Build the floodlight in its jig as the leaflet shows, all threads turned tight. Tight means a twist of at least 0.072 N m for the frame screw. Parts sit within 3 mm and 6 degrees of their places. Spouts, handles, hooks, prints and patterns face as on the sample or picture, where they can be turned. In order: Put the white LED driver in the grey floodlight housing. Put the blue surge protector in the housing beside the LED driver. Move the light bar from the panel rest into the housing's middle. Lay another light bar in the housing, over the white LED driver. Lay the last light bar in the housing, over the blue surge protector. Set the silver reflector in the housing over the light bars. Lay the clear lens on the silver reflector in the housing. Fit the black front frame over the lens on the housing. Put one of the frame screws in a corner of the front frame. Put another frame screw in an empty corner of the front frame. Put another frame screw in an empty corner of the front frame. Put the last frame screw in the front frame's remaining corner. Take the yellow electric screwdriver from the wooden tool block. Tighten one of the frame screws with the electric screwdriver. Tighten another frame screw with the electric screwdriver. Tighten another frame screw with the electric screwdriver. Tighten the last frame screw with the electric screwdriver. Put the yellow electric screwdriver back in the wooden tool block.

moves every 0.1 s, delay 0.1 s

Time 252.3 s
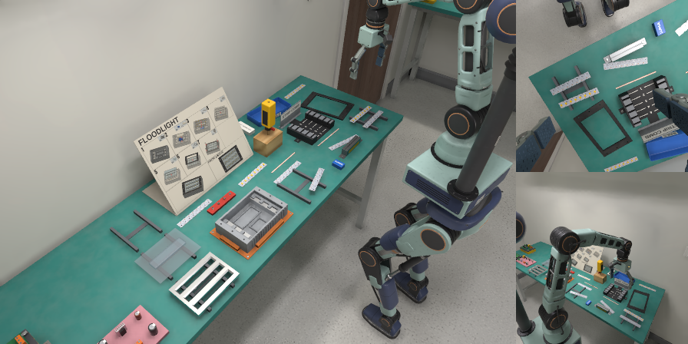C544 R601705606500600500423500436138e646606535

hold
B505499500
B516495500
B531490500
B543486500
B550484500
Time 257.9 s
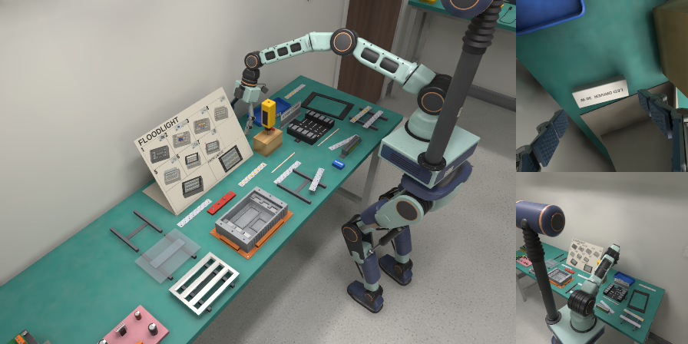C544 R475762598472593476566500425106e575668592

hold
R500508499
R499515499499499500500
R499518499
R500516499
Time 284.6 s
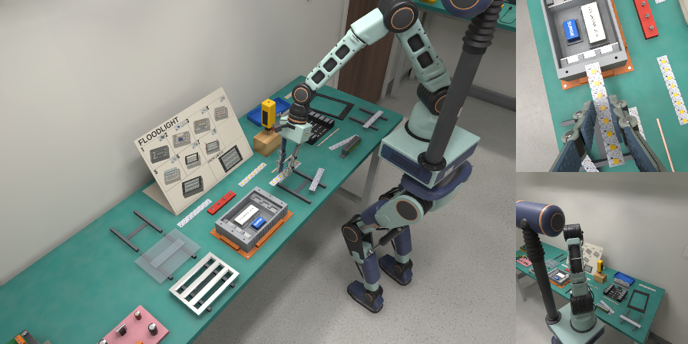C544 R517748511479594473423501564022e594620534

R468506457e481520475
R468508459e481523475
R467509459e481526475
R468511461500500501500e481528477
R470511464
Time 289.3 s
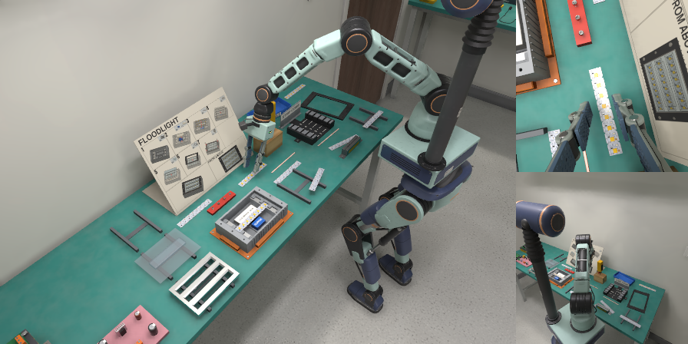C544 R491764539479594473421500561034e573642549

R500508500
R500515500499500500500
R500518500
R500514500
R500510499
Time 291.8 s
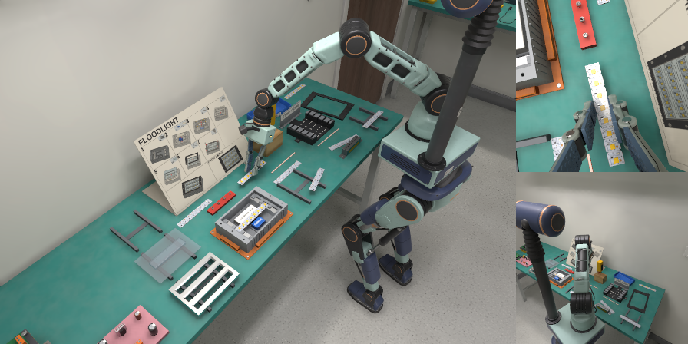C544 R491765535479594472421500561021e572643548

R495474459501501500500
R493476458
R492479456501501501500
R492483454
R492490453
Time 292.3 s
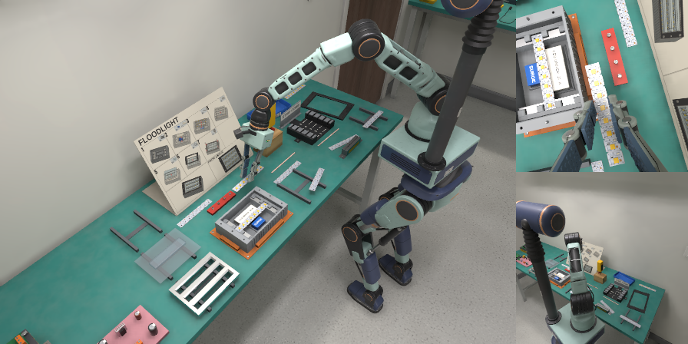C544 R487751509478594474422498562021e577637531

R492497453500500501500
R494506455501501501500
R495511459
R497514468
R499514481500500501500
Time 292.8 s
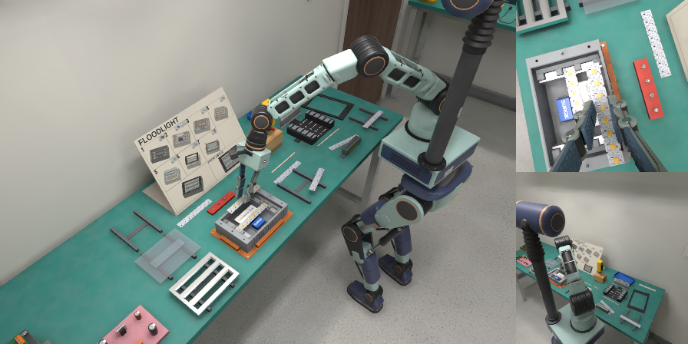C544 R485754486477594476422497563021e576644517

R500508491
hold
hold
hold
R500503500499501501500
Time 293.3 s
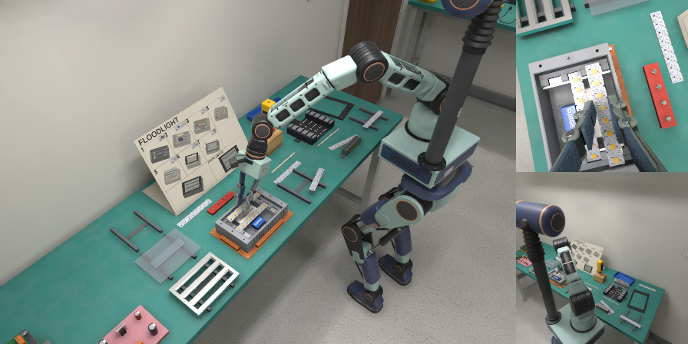C544 R485756484476594476423497563021e576646516

R500507500498501501500
R500513500499500501500
R500516500
R500514500
R500509501
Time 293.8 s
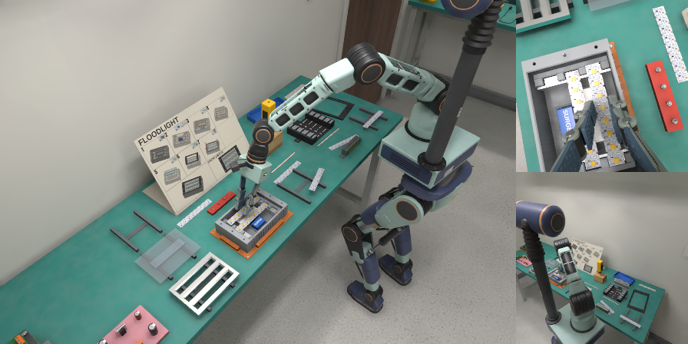C544 R485762484475593474423497564021e575647517

hold
hold
R500500499
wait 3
R500500500500500500504
hold
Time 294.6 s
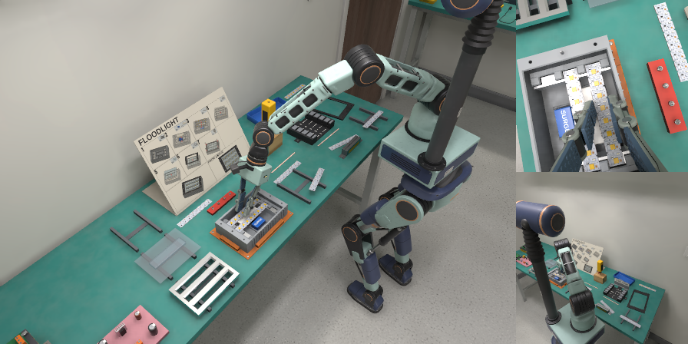C544 R485763484475593474423496564022e574649517

hold
hold
R500497500
R500492500
R500488500
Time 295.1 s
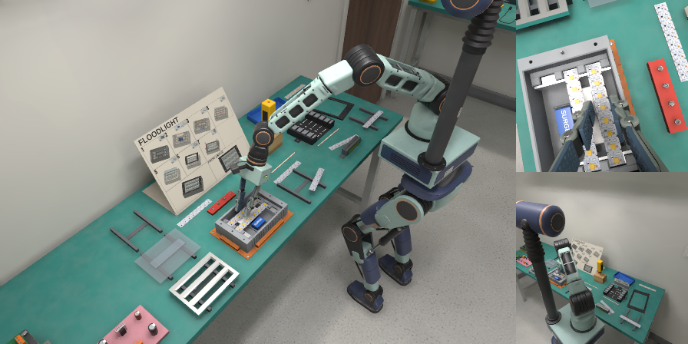C544 R485762484475593474423497564026e574648517

R500486500
R504486505500500500508
R510485512501500499500
R517485522502500498500
R524484532503500497500
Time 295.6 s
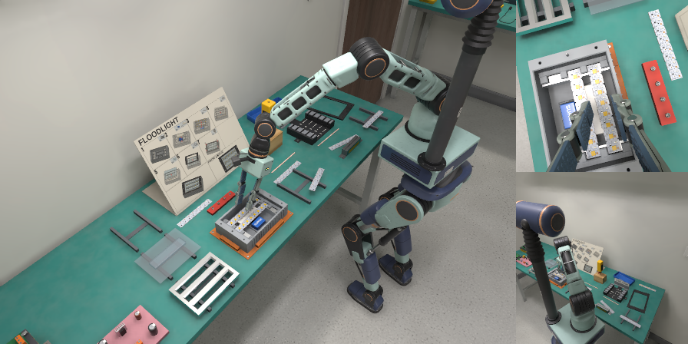C544 R487755486475593475423496564034e577643518

R528484539503500497500
R529485542504500496500
R529488543504500495500
R528489544504500495500
R527490545504500496500
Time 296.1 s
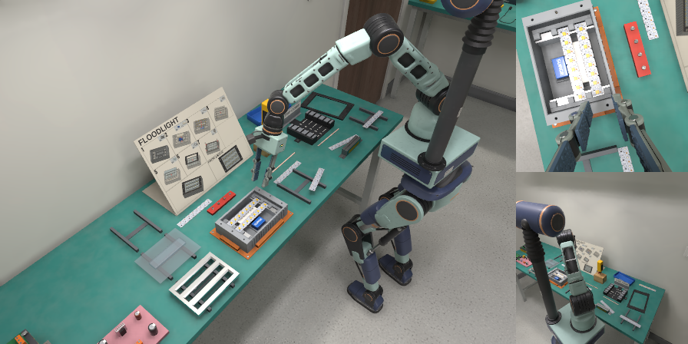C544 R502747509481596481423497564034e588627527

R527491546504500496500
R526492547504500495500
R524493546504500495500
R523495548505500496500
R522496548505500496500
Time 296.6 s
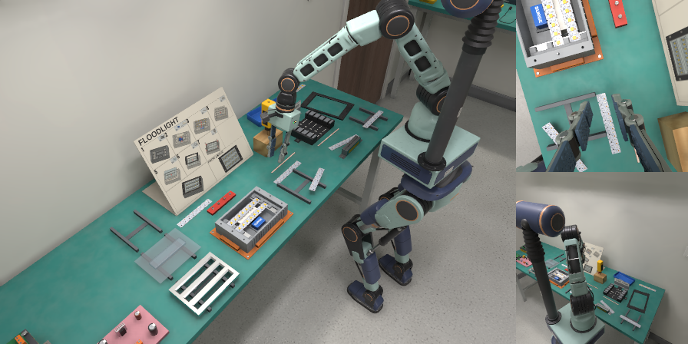C544 R515742532487598488423497563034e594620534

R522496549504500496500
R521496549504500496500
R520498550504500496500
R518499550504500496500
R518500551504500496500
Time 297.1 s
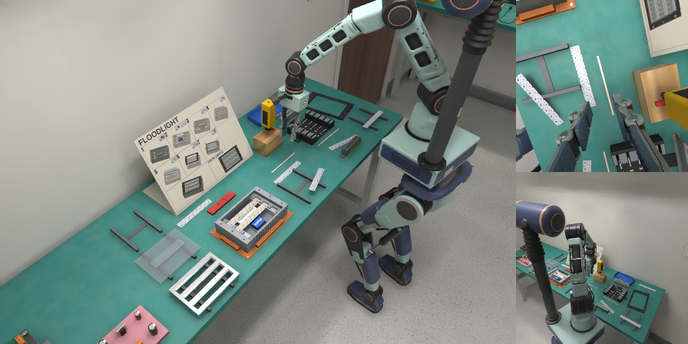C544 R526740559493600495423498563034e598617542

R518501550505500496500
R517502551505500496500
R515502552504500496500
R514503552504500496500
R513505552504500496500
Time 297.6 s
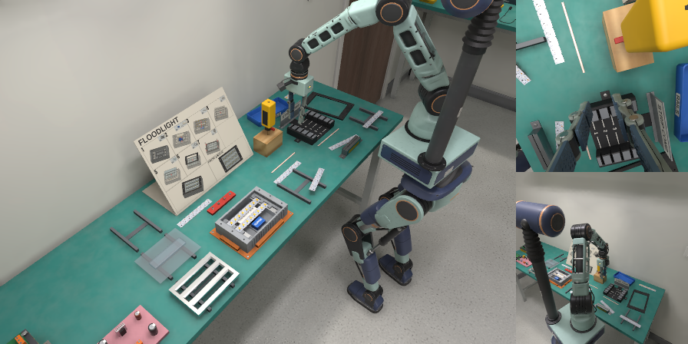C544 R535741587500600503422498563034e596618550

R512506551505500496500
R511506552505500496500
R510507552505500497500
R509508552504500497500
R507509552504500497500
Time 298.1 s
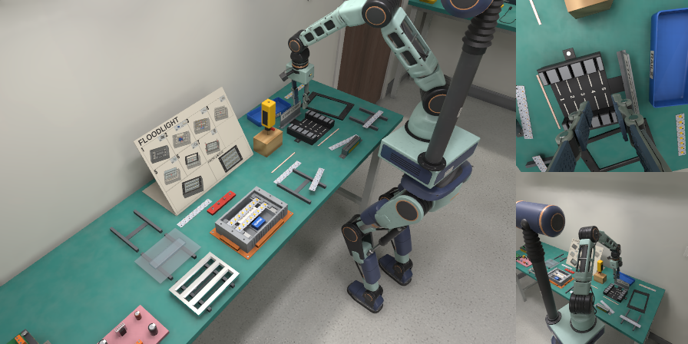C544 R541744616507599510422499563034e589624559

R506510552504500497500
R505510551505500497500
R504511552505500497500
R503513551504500497500
R502514551504500497500
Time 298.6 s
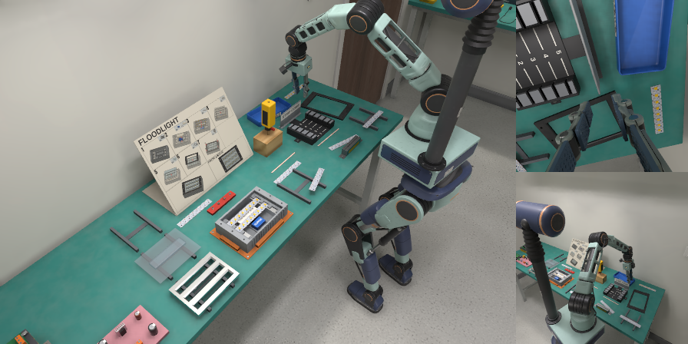C544 R544749645514598517422500563034e582637573

R500515551505500497500
R499516551505500496500
R497517550505500497500
R495517547504499498500
R495516541503499499500
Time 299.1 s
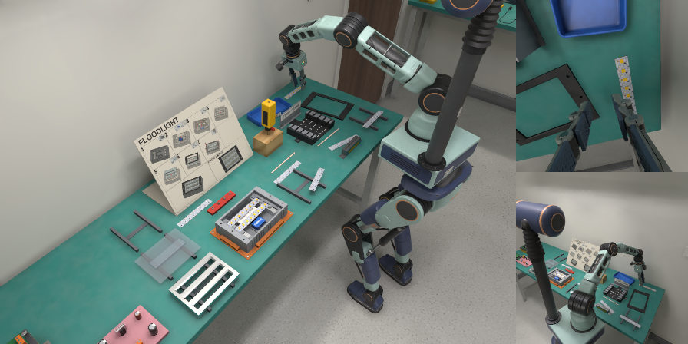C544 R543759675521595525422501563034e577663593

R495514532
R495508519
R497503507
hold
hold
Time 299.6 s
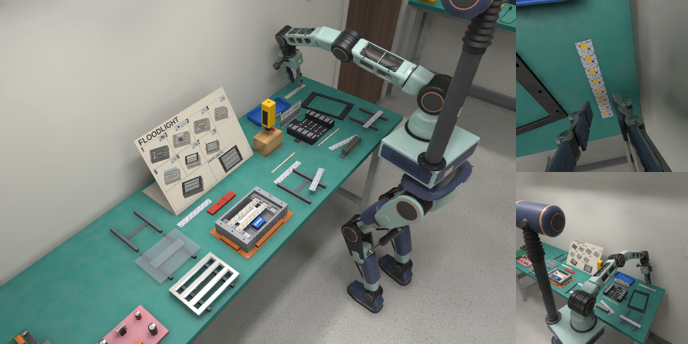C544 R541764687521594526422500563034e579675601

hold
R501507501
R501515501501500499500
R501517500
R500514500
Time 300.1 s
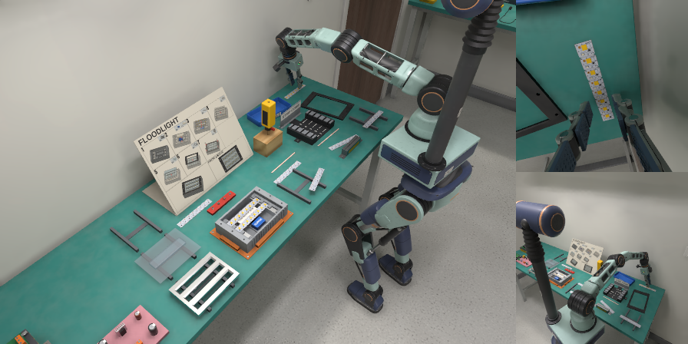C544 R542768687522594527422500563034e578678601

R500510500
R500508500
R499504500
hold
hold
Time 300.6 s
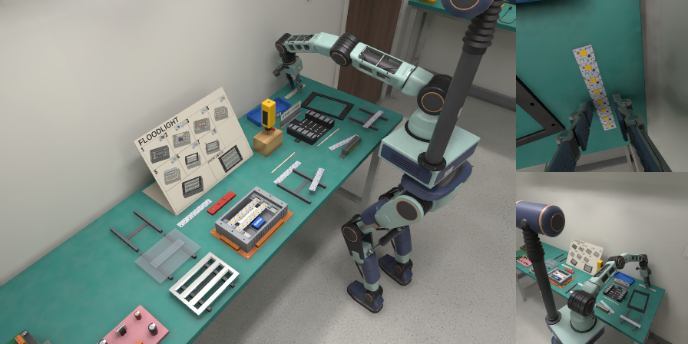C544 R542772687522594528422500563034e578680601

R500502500499500500490
R500502500499500500490
R500502499500500500489
hold
hold
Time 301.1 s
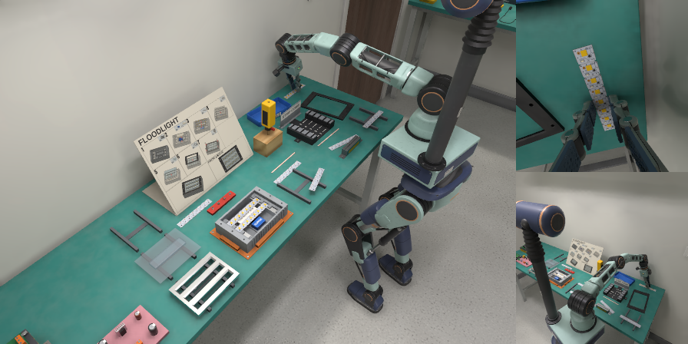C544 R542772687522594528422499563023e578680601

R501502500499500500495
hold
hold
hold
hold
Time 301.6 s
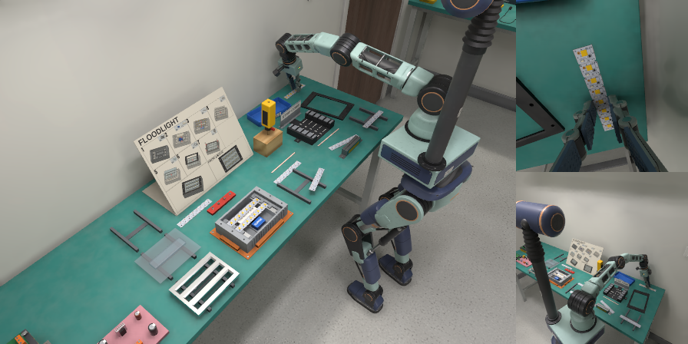C544 R542772687521594527422500563021e578680601

R500502499500500500508
hold
hold
R500497500
R500491498
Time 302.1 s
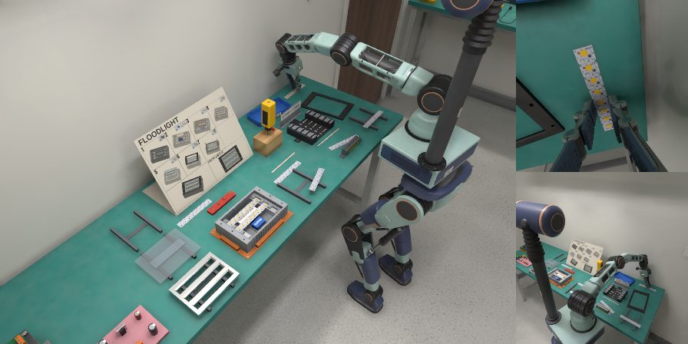C544 R542772687521594527422500563022e578680601

R499482493500495500500
R497475484500490500500
R495468474500486500500
R494464467500483499500
R494464464500482499500
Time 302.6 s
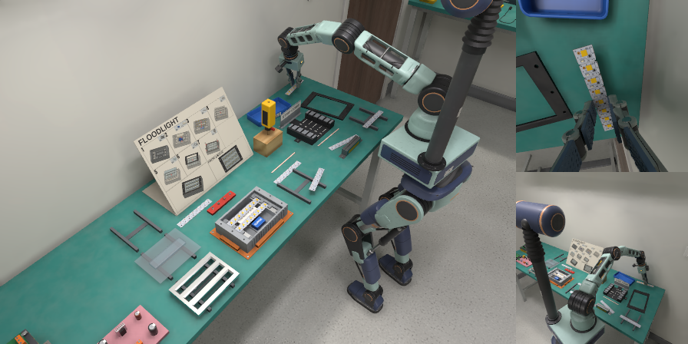C544 R540757677515594532411499546022e577657589

R493465461499482500500
R493466460499482500500
R493466460499482499500
R493468459499481499500
R492469458499481500500
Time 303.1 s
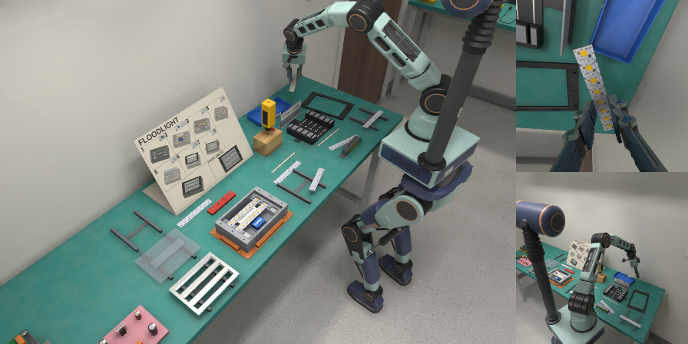C544 R536739655503594535401499512022e586632572

R492471457499482500500
R492472457500482500500
R491474457500482500500
R491474455499482499500
R491476455499481499500
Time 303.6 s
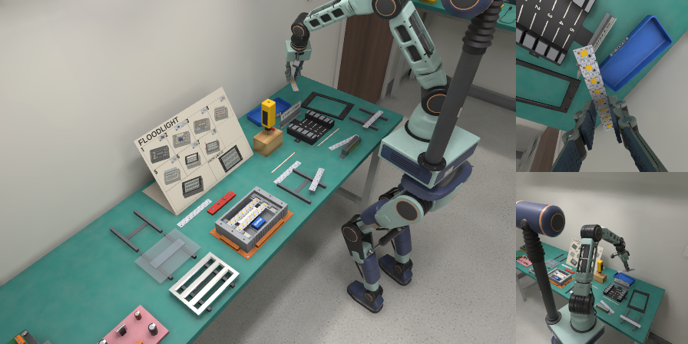C544 R532723631491594534403499477022e600616560

R490478454499481500500
R490480453499482500500
R490481452499482500500
R489483451499481500500
R490485451500481500500
